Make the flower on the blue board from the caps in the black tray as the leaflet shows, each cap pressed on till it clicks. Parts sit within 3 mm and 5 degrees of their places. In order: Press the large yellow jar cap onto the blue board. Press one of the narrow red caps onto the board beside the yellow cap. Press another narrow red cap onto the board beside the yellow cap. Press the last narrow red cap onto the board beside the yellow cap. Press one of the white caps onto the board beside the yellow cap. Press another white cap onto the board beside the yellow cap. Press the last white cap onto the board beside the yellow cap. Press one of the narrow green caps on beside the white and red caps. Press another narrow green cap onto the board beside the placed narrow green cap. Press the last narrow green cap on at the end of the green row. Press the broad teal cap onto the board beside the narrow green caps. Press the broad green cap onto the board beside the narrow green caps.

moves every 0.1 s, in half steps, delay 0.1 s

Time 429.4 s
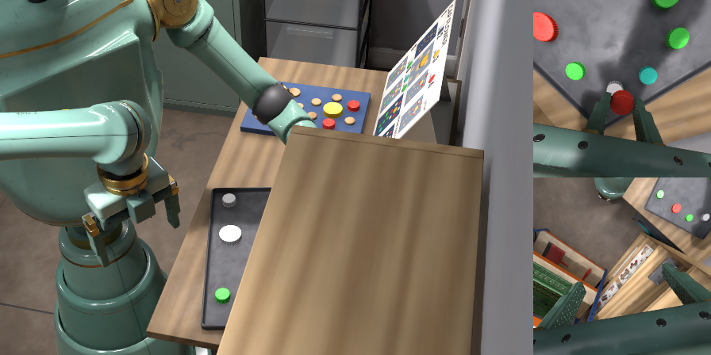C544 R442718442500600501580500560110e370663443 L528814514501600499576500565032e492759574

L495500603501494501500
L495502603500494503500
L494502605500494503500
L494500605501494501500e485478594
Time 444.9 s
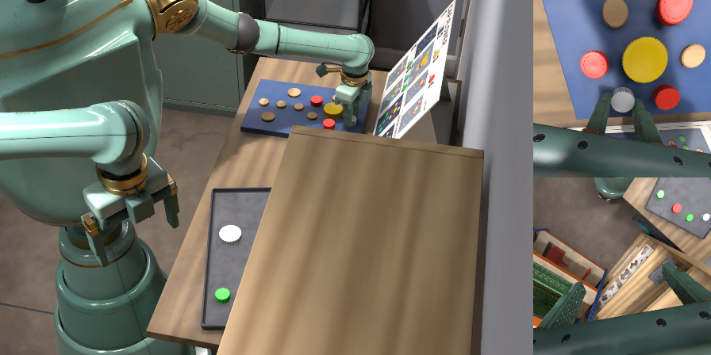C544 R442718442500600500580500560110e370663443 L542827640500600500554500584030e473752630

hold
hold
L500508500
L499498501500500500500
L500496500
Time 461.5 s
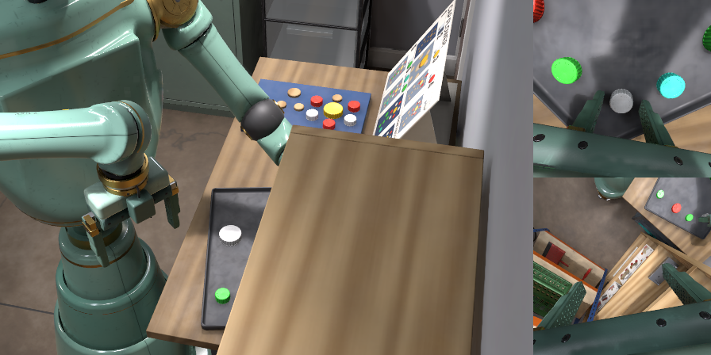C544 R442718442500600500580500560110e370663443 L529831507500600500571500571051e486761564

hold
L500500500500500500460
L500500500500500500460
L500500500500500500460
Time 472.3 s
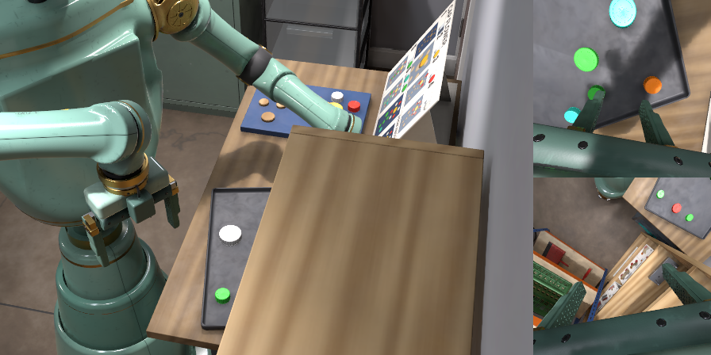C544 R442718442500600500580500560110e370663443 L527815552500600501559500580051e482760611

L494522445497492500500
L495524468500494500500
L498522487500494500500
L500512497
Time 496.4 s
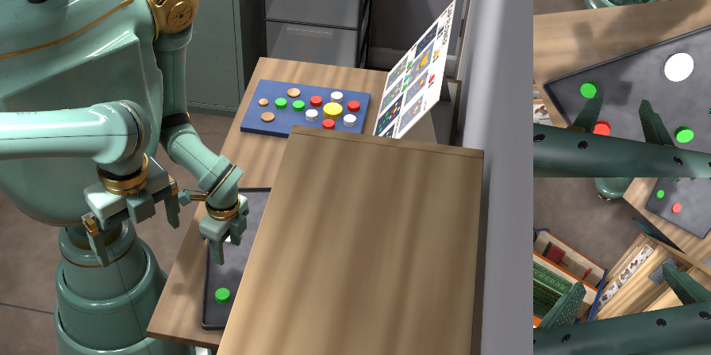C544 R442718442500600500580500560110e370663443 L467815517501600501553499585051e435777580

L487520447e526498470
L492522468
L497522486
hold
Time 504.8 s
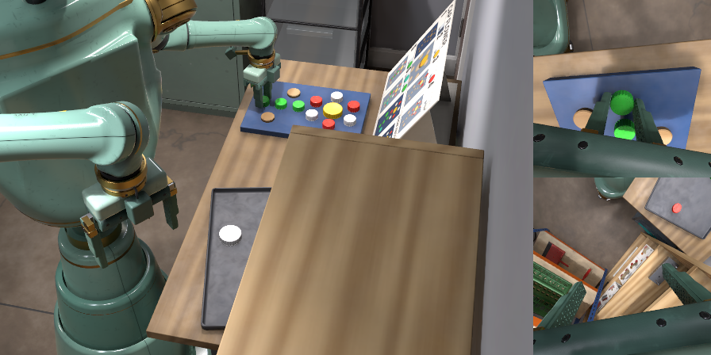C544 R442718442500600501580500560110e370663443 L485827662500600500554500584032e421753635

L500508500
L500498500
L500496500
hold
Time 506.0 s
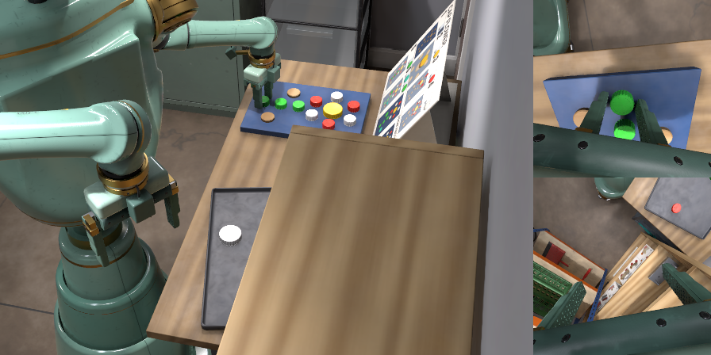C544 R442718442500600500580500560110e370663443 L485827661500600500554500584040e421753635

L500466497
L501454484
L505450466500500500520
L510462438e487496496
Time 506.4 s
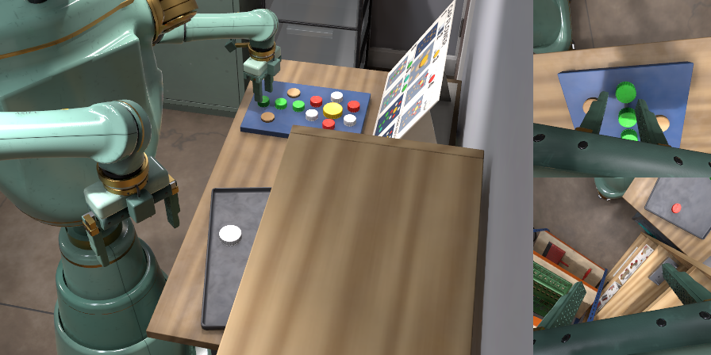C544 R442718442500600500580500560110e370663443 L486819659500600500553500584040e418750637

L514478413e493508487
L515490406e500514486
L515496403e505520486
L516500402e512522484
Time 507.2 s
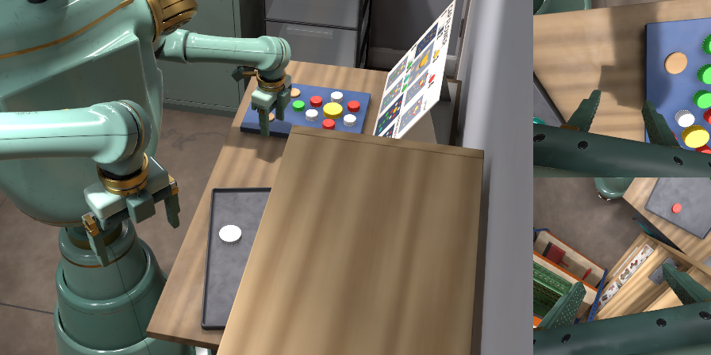C544 R442718442500600500580500560110e370663443 L492815619500600501553499585060e419756631

L515500403e533530474
L515500403e536532468
L515500403e540534464
L516498405e541534459
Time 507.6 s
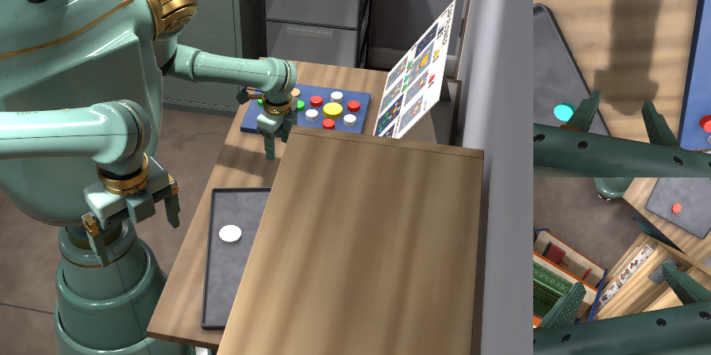C544 R442718442500600500580500560110e370663443 L495815597500600501553499585060e426763625

L513500405e541534454
L513504408e538532448
L514508413e536526445
L511514428e527520454
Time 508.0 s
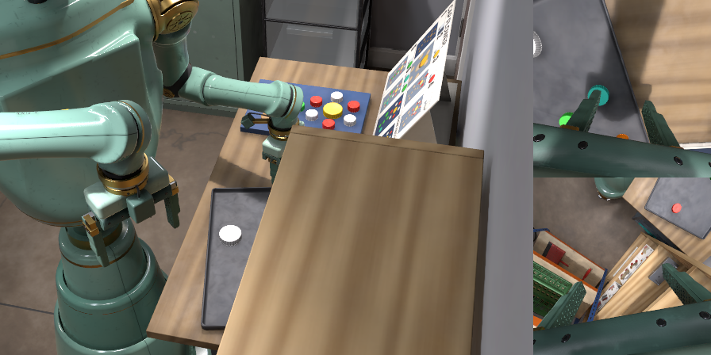C544 R442718442500600500580500560110e370663443 L499815576500600501553499585060e435770615

L507522449e518514467
L504524470
L501520487
L500512497
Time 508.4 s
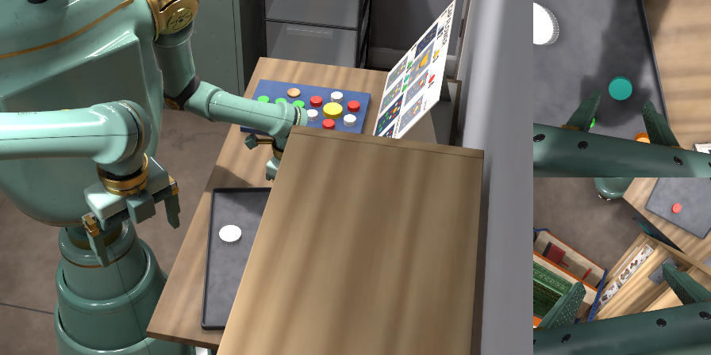C544 R442718442500600500580500560110e370663443 L500820567500600501553499585060e440774607

hold
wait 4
L499498501
hold
hold
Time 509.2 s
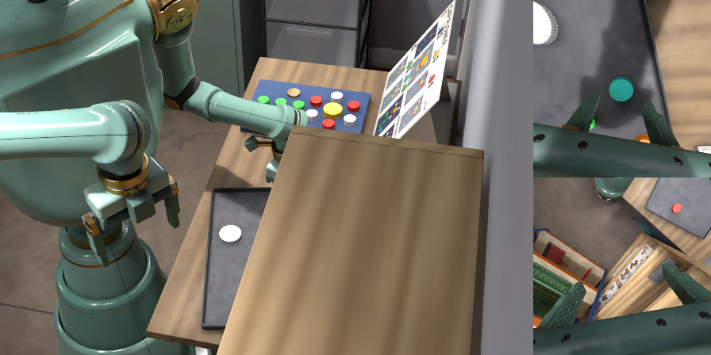C544 R442718442500600500580500560110e370663443 L500821567500600500553500585060e440774607

hold
L497514500
L496528499
L497532500
L497532500
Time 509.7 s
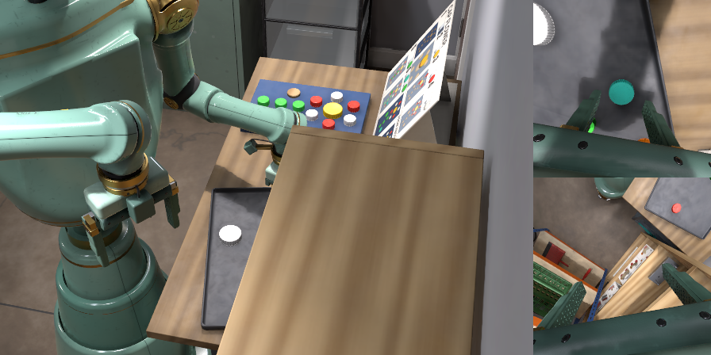C544 R442718442500600500580500560110e370663443 L500824566500600500553500585060e439773607

L499528501
L499522501
hold
L500502500
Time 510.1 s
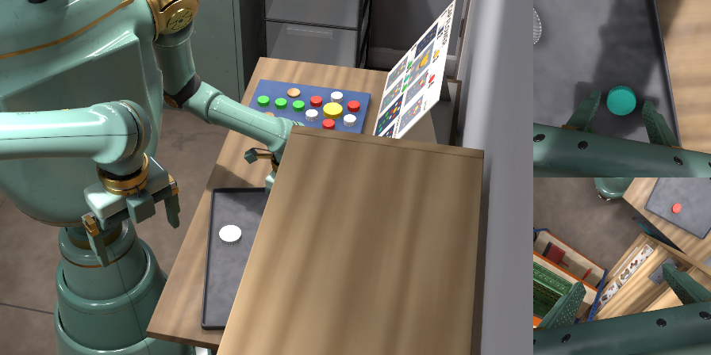C544 R442718442500600500580500560110e370663443 L499831566500600500553500585060e440773608

L500500500
L500500500500500500460
L499500501500500500460
L500498500500500500460
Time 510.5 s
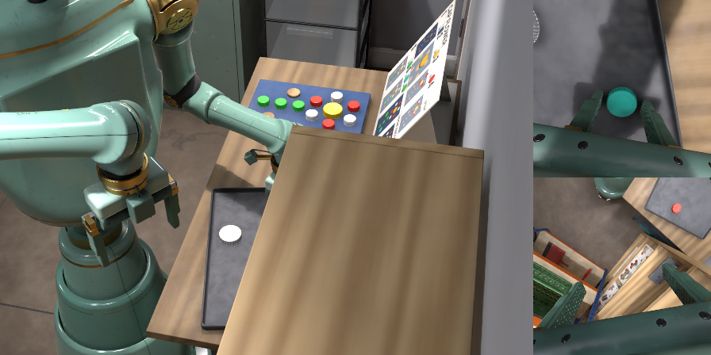C544 R442718442500600500580500560110e370663443 L499831566500600500553500585042e440773608

L500498500500500500490
L500500500500500500490
L499500501500500500490
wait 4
L500480500
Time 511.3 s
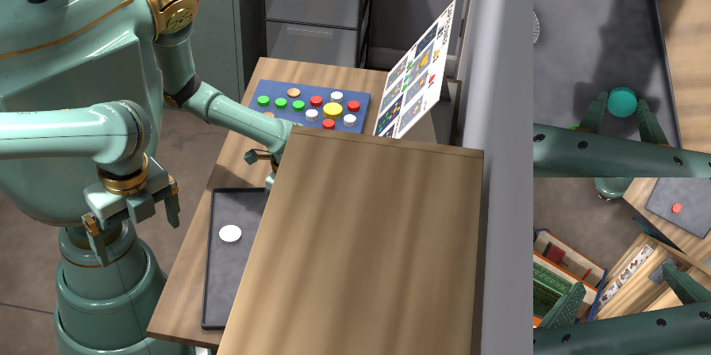C544 R442718442500600500580500560110e370663443 L499831567500600500553500585041e440773608

L500460503
L497444511
L495438528
L492448561
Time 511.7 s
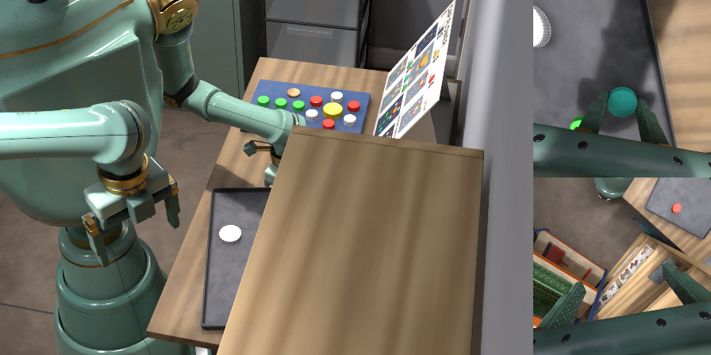C544 R442718442500600500580500560110e370663443 L499823568501600500553500585041e439773609

L488464588e470474552
L487480601e462468557
L485492605e459464555
L485498605e457462551
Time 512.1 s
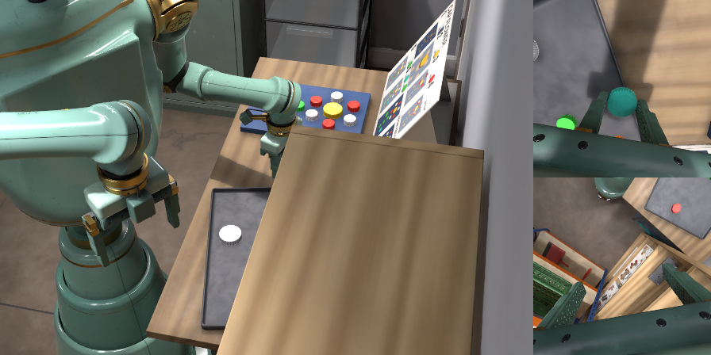C544 R442718442500600500580500560110e370663443 L497815585500600500553500585041e433768619

L484500604e457462545
L484500606e458462538
L484500606e463464531
L484500606e467466526
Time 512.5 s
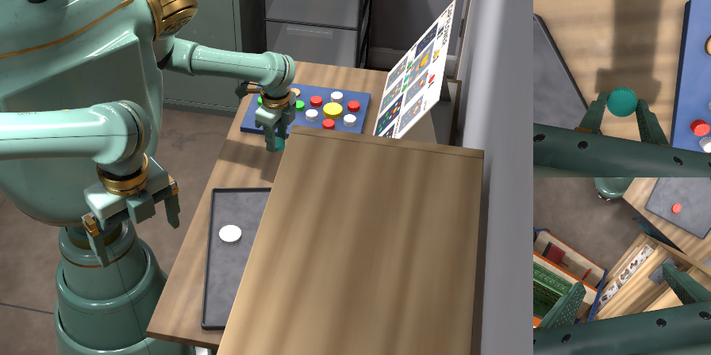C544 R442718442500600501580500560110e370663443 L493815608500600500554500584041e423759629

L484500604e472470523
L485500599e479474519
L485502594e485478516
L488506580e490486510
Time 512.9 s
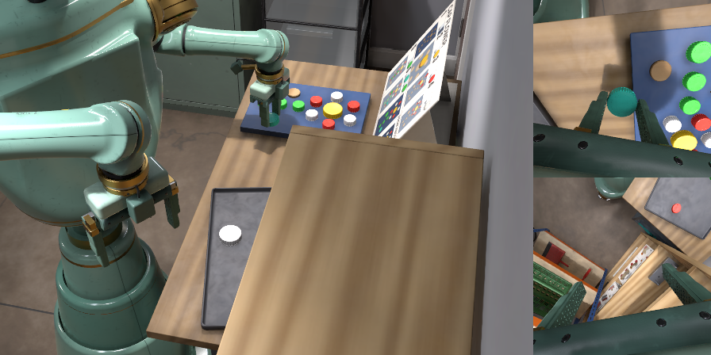C544 R442718442500600501580500560110e370663443 L490815631500600500554501584041e418752634

L492510561
L494514541
L496516521
L497512509
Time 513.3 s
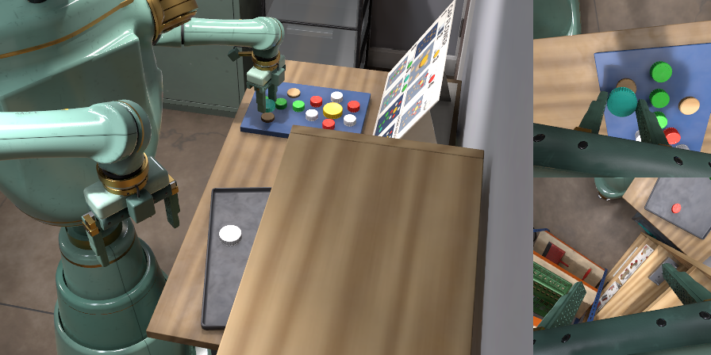C544 R442718442500600500580500560110e370663443 L488817645500600500554501584041e417750636

hold
hold
hold
L501510499
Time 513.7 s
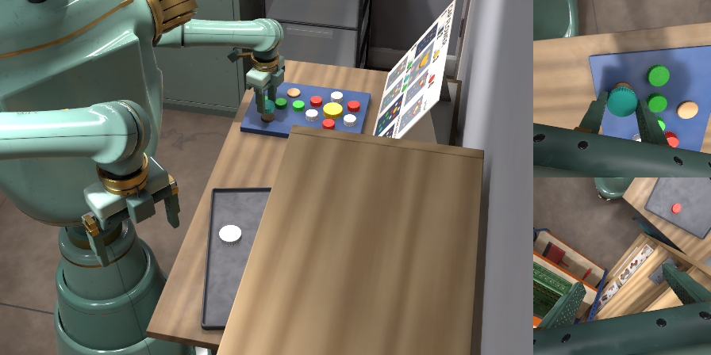C544 R442718442500600500580500560110e370663443 L488819646500600500554500584041e417751635

L501520499
L500524500
L500524500
L500522500
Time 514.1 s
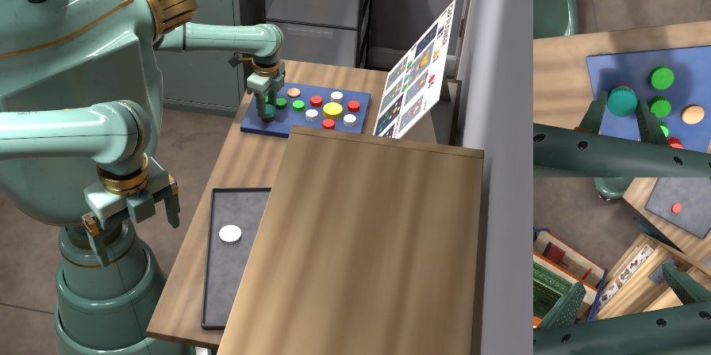C544 R442718442500600500580500560110e370663443 L488823646500600500554500584041e418752634

L500518500
L500516500
L500516500
L500512500
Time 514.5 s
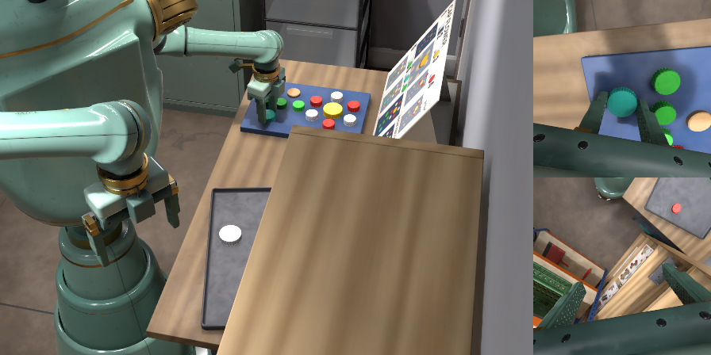C544 R442718442500600500580500560110e370663443 L488827646500600500554500584041e419754633

L499514499
hold
hold
L499506499
L499498499e497504494
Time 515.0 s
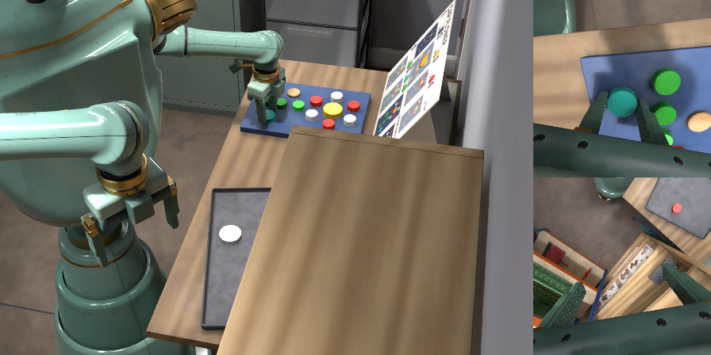C544 R442718442500600501580500560110e370663443 L488827646500600500554500584041e419754633

L499496499
hold
hold
hold
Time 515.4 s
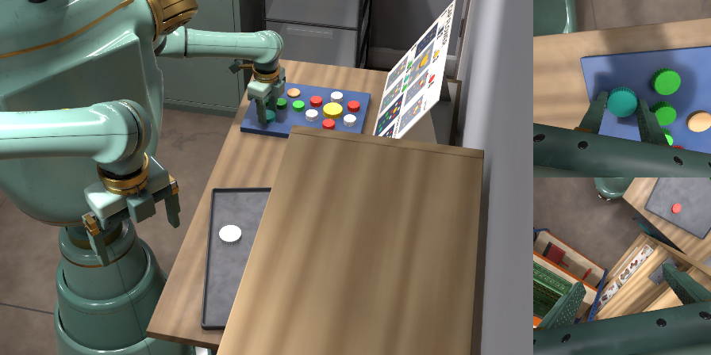C544 R442718442500600500580500560110e370663443 L488827646500600500554500584041e419755632

hold
hold
L500498500500500500514
L500498500500500500508
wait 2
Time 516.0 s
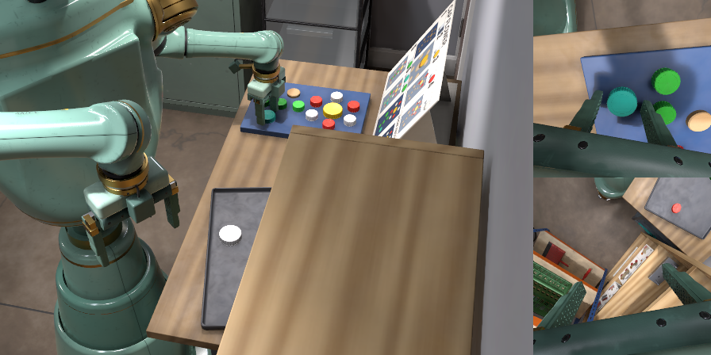C544 R442718442500600500580500560110e370663443 L488827646500600500553500584050e419755632

L500498500
L500482500
L500462497
L502452483
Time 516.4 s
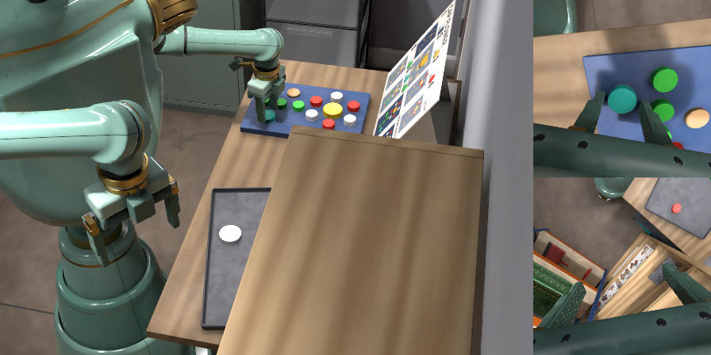C544 R442718442500600500580500560110e370663443 L488824646500600500553500585049e418754633

L508450460500500500511
L515462432
L521478409e515514493
L522492399e524526484
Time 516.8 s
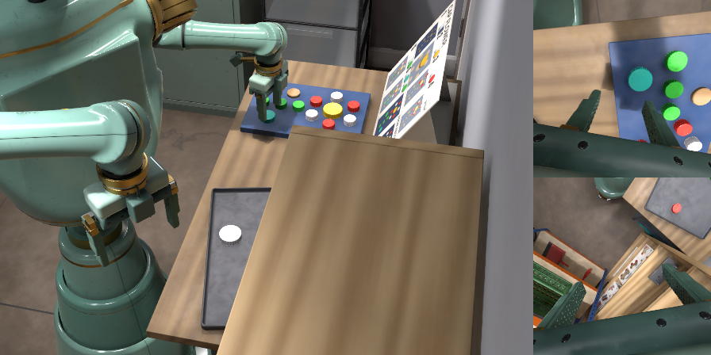C544 R442718442500600500580500560110e370663443 L490815635500600501554499584060e418751635

L520498398e529528481
L520500398e535530481
L522500399497500500500e541532478
L520500398e543534472
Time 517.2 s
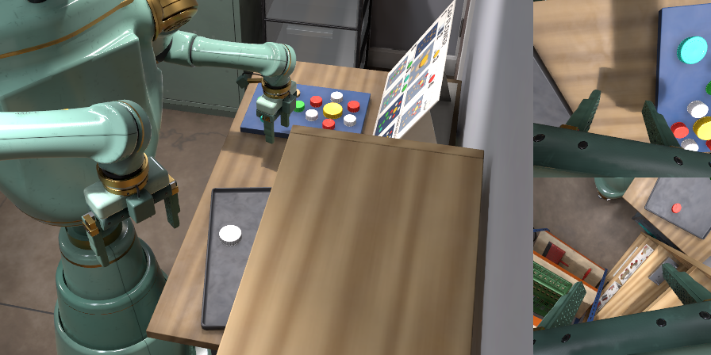C544 R442718442500600500580500560110e370663443 L495814612500600501553499585060e424757631

L520498398e549534466
L520498398e551534461
L522500399e554534455
L520500398e554534446
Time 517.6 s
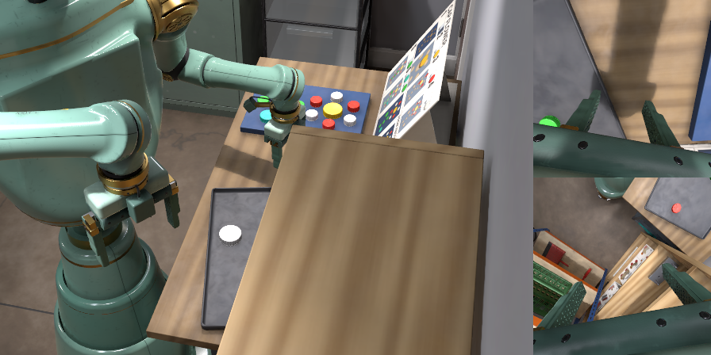C544 R442718442500600500580500560110e370663443 L500814589500600500553500585060e434765624

L520500398499502501500e552532439
L520498398e551528435
L520500401e548524430
L520502403
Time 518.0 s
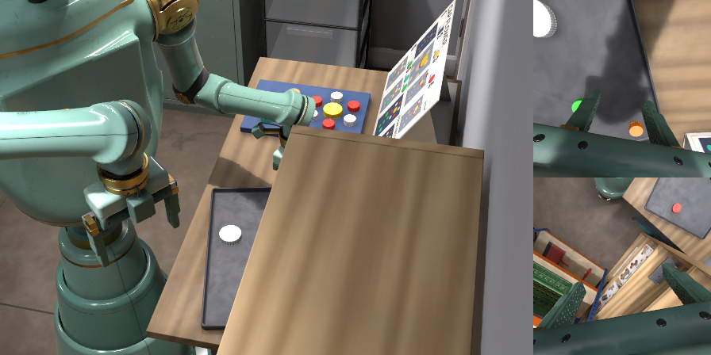C544 R442718442500600500580500560110e370663443 L505814566500600500554500584060e446772611

L516506408
L514514425
L510520443
L506522467
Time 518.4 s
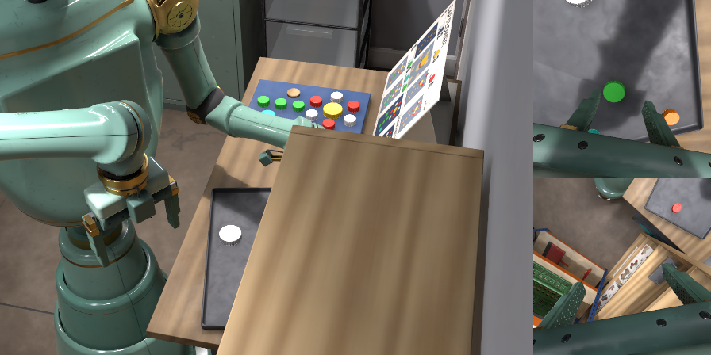C544 R442718442500600500580500560110e370663443 L508817548500600500553500585060e454775596

L502520486499500499500
L500512497
hold
hold
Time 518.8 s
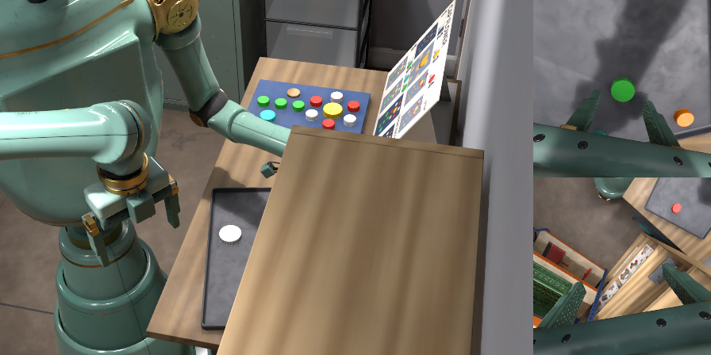C544 R442718442500600500580500560110e370663443 L509821545500600500553500585060e456776593

hold
L501514501
L501528501
L500534503
L500534503
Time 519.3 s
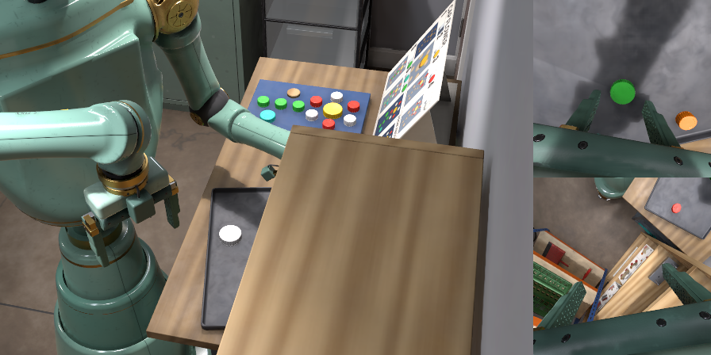C544 R442718442500600500580500560110e370663443 L509824545500600500553500585060e456775594

L500530500
L500524500
hold
L499502501
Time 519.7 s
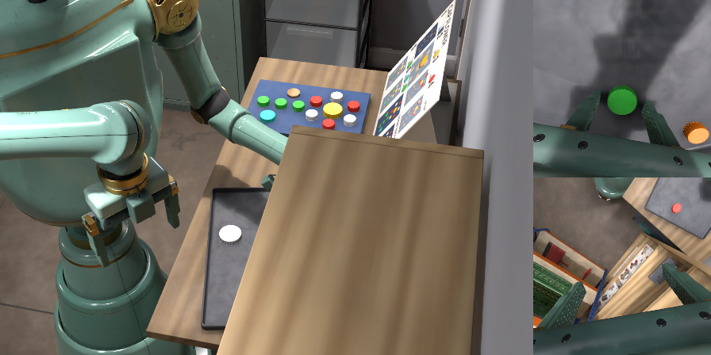C544 R442718442500600500580500560110e370663443 L509831545500600500553500585060e457775595

hold
L500500500500500500460
L500498500500500500460
L500498500500500500460
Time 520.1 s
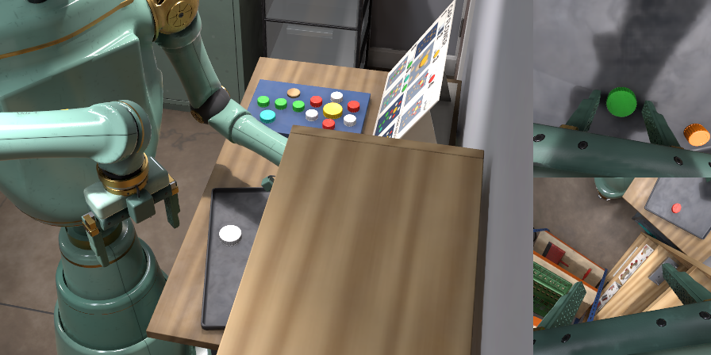C544 R442718442500600500580500560110e370663443 L509831545500600500554500584049e457775595

L500500500500500500490
L500500500500500500490
L500498500500500500490
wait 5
L500480500
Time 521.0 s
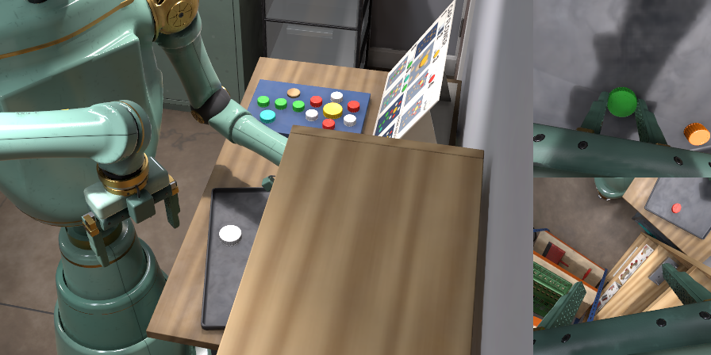C544 R442718442500600500580500560110e370663443 L509831545500600500554500584038e457775595

L500460503
L499446513
L498438528
L499446559
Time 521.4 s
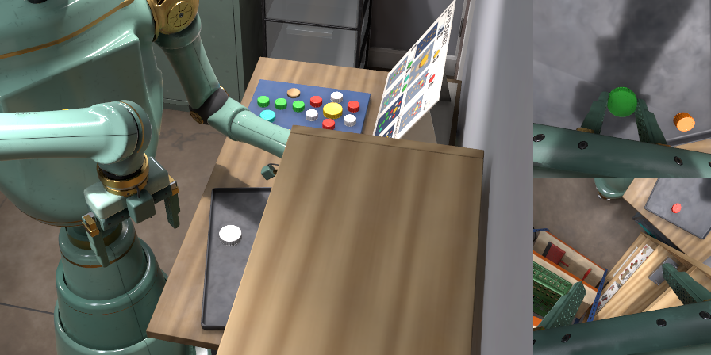C544 R442718442500600500580500560110e370663443 L509821547501600499554500584038e456775595

L499464588
L497480602
L495492606
L497498605e466478564
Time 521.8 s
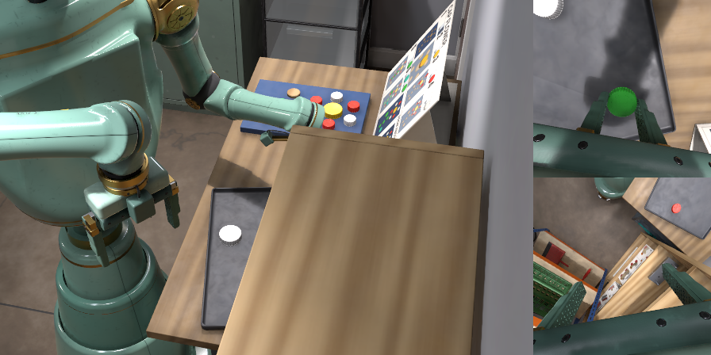C544 R442718442500600501580500560110e370663443 L509814566500600499554500584038e452773606

L498500606e465476557
L497500605e464474555
L497500605e466474550
L495500606e466474545
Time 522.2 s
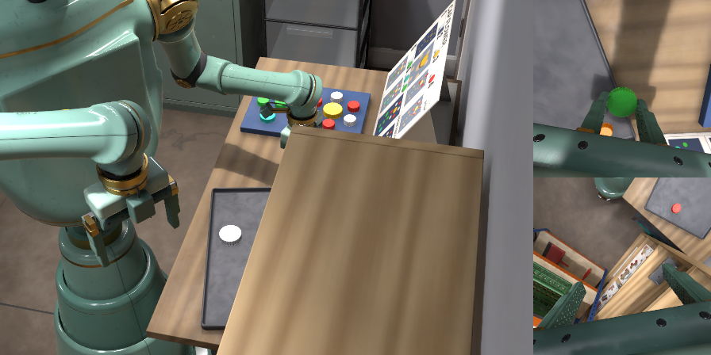C544 R442718442500600501580500560110e370663443 L508814589500600499554501584038e444768620

L495500606e468474539
L497500605e471474533
L497500605501498499500e475476529
L497500605e479478525
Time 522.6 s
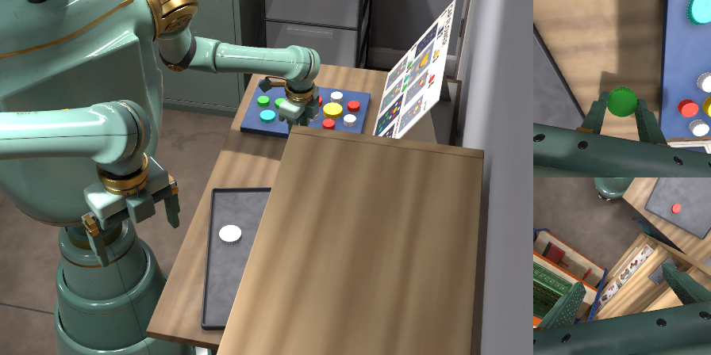C544 R442718442500600501580500560110e370663443 L508814613500600499554501584038e437762629

L497500605e485478524
L495500603e491480521
L495500603e495482520
L497498605e500482520
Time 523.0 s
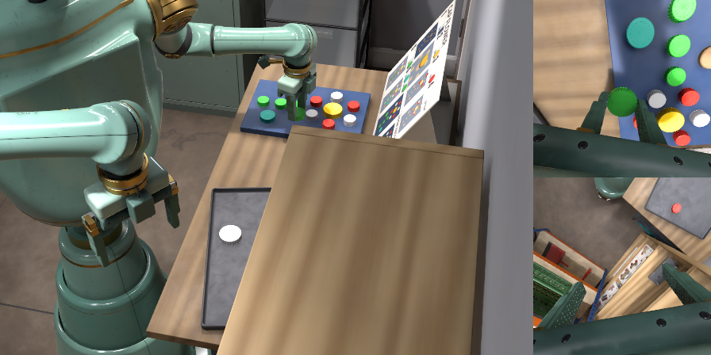C544 R442718442500600500580500560110e370663443 L507814636500600499553501585038e434757634

L498498603e507482518
L497500599e512482517
L495504595e516484515
L498508581e520490511
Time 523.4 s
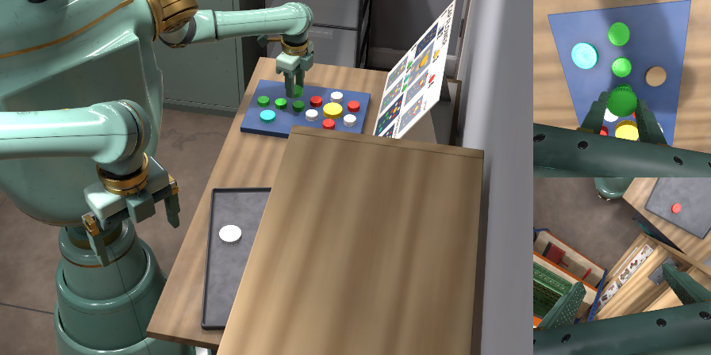C544 R442718442500600500580500560110e370663443 L506814658500600499553501585038e436753639

L499512562
L498514540
L498516520
L500510506
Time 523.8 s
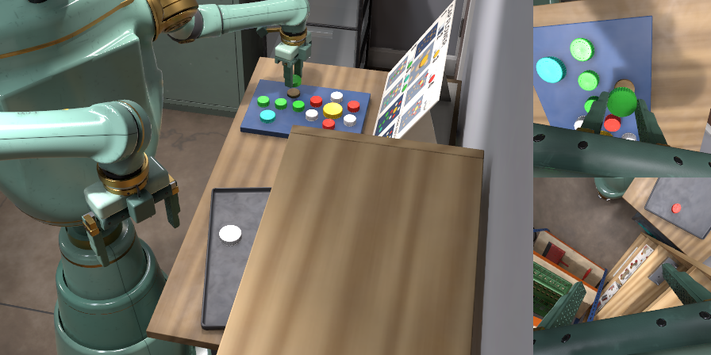C544 R442718442500600500580500560110e370663443 L506817671500600499553501585038e440751641

L500504500
hold
L500500500
L500502500
L500510500
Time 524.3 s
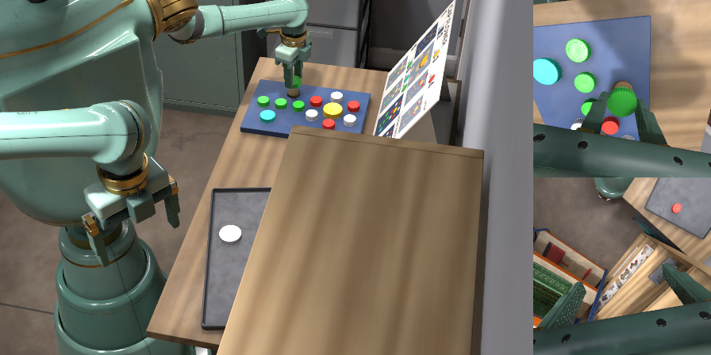C544 R442718442500600500580500560110e370663443 L506818671500600500553500585038e441751640

L499520499
L497524500
L499524501
L500524500
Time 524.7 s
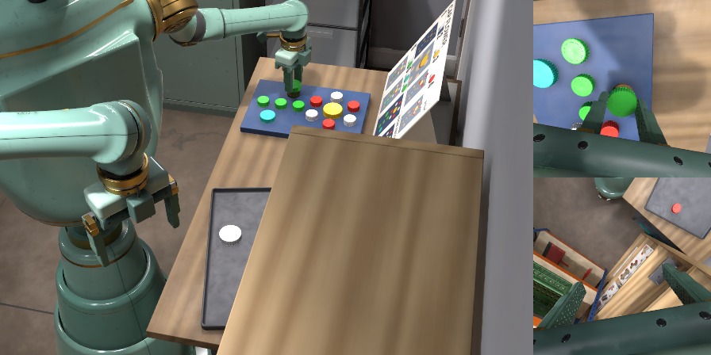C544 R442718442500600500580500560110e370663443 L506822671500600500553501585038e442752639

L500522500
L500518500
L499516499
L499514499
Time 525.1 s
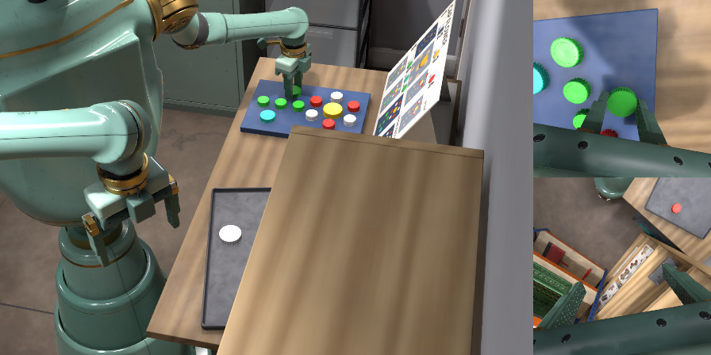C544 R442718442500600500580500560110e370663443 L506827671500600500553500585038e443753638

L497516500
hold
hold
L499506499500500500500
L499498499
